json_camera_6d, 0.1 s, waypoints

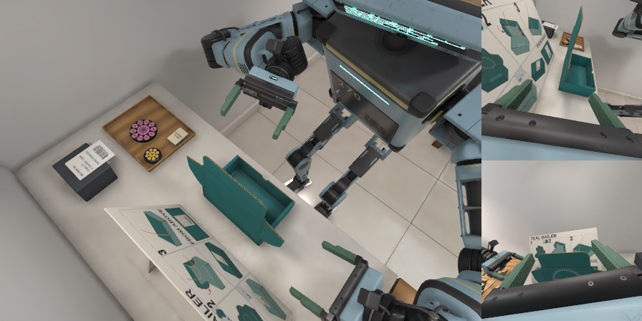R 20 -83 598, -47 78 -41, -88 -43 19, 110. L 149 225 597, -68 -27 68, 65 -65 39, 110. Base. Camera 811, 6 -50 -87
{"right": {"position": [0.020, -0.083, 0.598], "rotation": [0.027, -0.450, -0.893, -0.885, -0.426, 0.188], "gripper": 0.110}, "left": {"position": [0.149, 0.225, 0.597], "rotation": [-0.333, -0.709, -0.621, 0.649, -0.651, 0.395], "gripper": 0.110}, "base": [0.000, 0.000, 0.000]}

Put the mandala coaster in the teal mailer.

{"right": {"position": [0.021, -0.082, 0.598], "rotation": [0.024, -0.443, -0.896, -0.885, -0.425, 0.187], "gripper": 0.110}, "left": {"position": [0.137, 0.221, 0.608], "rotation": [-0.317, -0.735, -0.599, 0.687, -0.614, 0.390], "gripper": 0.110}, "base": [0.000, 0.000, 0.000]}
